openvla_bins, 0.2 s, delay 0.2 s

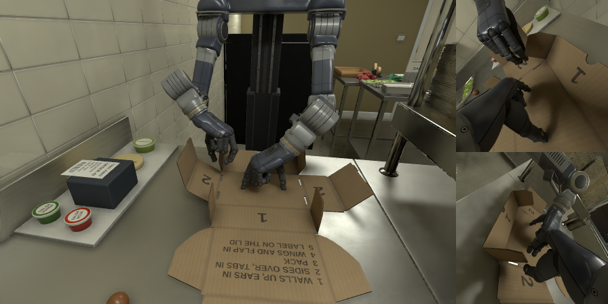R -20 18 677, 2 95 32, 94 9 -33, 24, tips 15 27 124, 24 66 125, 6 66 125, -10 40 64, -22 39 58. L 97 96 657, -1 89 45, 100 2 -2, 69, tips 15 11 123, 16 -101 125, 6 -44 75, -10 -40 66, -22 -39 59. Base. Camera 404, 0 -89 -46

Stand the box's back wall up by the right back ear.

122 132 92 120 127 130 68 128 128 128 128 128 128 128 128 128 128 128 128 128 128 128 128 128 128 128 128 128 142 128 128 128 128 128 128 128 128 128 128 128 128 128 128 128 128 128 128
